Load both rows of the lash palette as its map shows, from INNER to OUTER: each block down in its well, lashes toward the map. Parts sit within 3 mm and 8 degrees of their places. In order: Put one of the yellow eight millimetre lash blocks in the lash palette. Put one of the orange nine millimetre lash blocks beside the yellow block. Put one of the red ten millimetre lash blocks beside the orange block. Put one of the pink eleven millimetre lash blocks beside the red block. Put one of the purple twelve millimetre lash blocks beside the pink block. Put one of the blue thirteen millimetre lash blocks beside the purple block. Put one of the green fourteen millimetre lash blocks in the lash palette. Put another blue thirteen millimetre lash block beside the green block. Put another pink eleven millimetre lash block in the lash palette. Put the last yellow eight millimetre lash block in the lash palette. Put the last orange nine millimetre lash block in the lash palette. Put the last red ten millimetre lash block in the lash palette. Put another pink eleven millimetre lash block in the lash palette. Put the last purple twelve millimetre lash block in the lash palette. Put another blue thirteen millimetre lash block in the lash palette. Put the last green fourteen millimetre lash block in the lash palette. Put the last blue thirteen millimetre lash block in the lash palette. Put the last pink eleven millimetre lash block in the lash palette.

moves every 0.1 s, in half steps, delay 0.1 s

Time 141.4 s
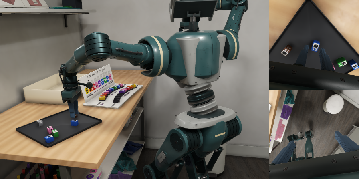C516 R583544667501600500588499548110e645488625 L423607518500600500484500401031e466521465

hold
hold
L500514500500502500500
L498528500
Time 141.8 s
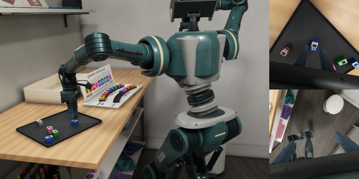C516 R583544667501600500588499548110e645488625 L422607517500600500482500402031e466521465

L498532501
L500528500
L500522500
L500514500
